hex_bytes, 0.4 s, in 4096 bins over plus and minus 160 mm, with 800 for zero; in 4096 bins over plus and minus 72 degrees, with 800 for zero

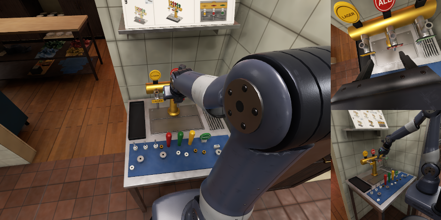R 40 475 518, -8 83 56, 99 -1 15, 75. Base. Head -8 47. Camera 756, 0 74 68, 100 0 0

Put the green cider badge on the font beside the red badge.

451AC37F37F97FE81850B800800800800800
